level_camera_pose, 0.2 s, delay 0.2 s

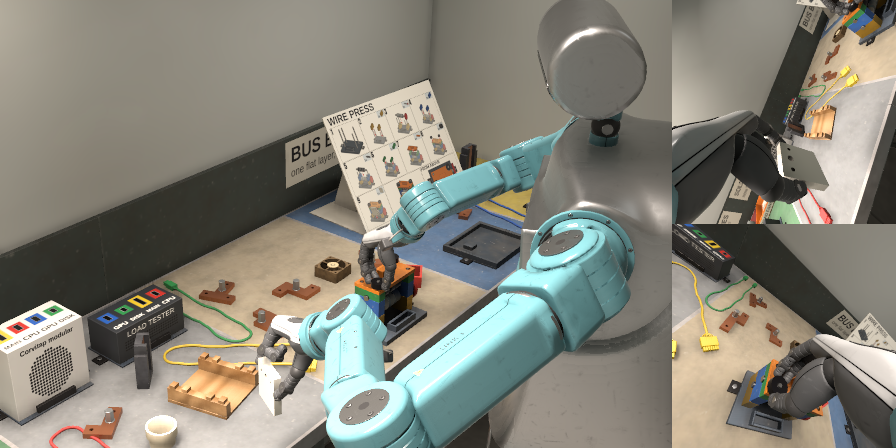R 92 877 1538, 0 100 0, -57 0 82, 23, tips 13 27 124, 24 65 125, 6 66 125. L -88 811 1134, -44 90 5, 44 26 -86, 37, tips 15 -11 124, 16 -82 125, 6 -45 63. Base. Camera 1002, 1 44 90, 100 -1 0
R523719634500600500443500582023t500500500i500500500m500500500 L478703533456590505544526414037t500500500i500500500m500500500 B500500500

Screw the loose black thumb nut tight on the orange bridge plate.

R523718634500600500410500545029t500497500i500503500m500504500 L478703534456590505544526414022t501482498i501518498
